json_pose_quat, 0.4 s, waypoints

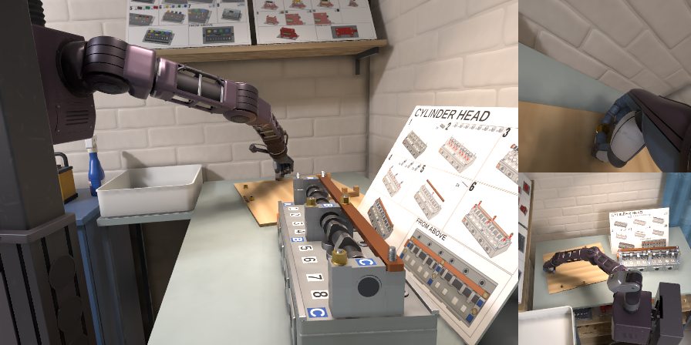R 603 -431 8, 0 0 -100, 98 -18 0, 5, tips 14 25 91, 15 49 92, 5 36 62, -8 34 56, -18 33 50. Base. Camera -581 -600 294, 96 20 -21, 19 -98 -5
{"arm": {"position": [0.603, -0.431, 0.008], "rotation": [0.000, -0.769, -0.640, 0.000], "gripper": 0.005, "thumb": [0.014, 0.025, 0.091], "index": [0.015, 0.049, 0.092], "middle": [0.005, 0.036, 0.062], "ring": [-0.008, 0.034, 0.056], "little": [-0.018, 0.033, 0.050]}, "base": [0.000, 0.000, 0.000]}

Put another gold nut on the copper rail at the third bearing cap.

{"arm": {"position": [0.603, -0.431, 0.012], "rotation": [-0.001, -0.773, -0.635, 0.000], "gripper": 0.000, "thumb": [0.016, 0.033, 0.088], "index": [0.017, 0.042, 0.089], "middle": [0.005, 0.036, 0.058], "ring": [-0.008, 0.034, 0.053], "little": [-0.017, 0.033, 0.048]}, "base": [0.000, 0.000, 0.001]}
